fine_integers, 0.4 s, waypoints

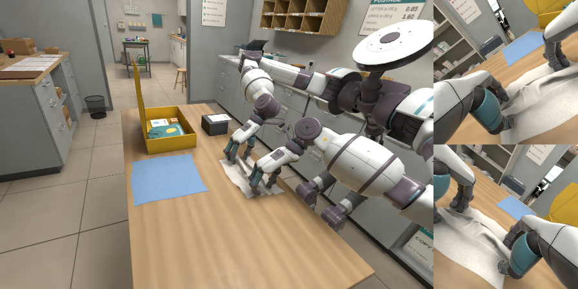R 709 -87 21, 2 0 -100, 100 7 2, 39, tips 21 29 153, 30 89 155, 6 89 155. L 711 100 20, 2 0 -100, -100 -3 -2, 38, tips 22 -30 152, 30 -88 154, 6 -88 154. Base. Camera 1122 535 525, -37 -77 -52, -92 39 7
70852,-8735,2054,21319,22909,268,3926,2138,2895,15260,3004,8864,15468,594,8858,15469,71108,9981,2045,-22377,21802,-190,3808,2190,-2974,15237,2972,-8820,15431,582,-8824,15417,0,0,0

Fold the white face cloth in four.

71433,-8758,1656,21238,22903,233,5353,2165,2014,15352,3006,9419,15441,592,9460,15447,71657,10064,1670,-22383,21868,-177,5446,2074,-1934,15365,2975,-9432,15433,580,-9461,15421,1,23,1
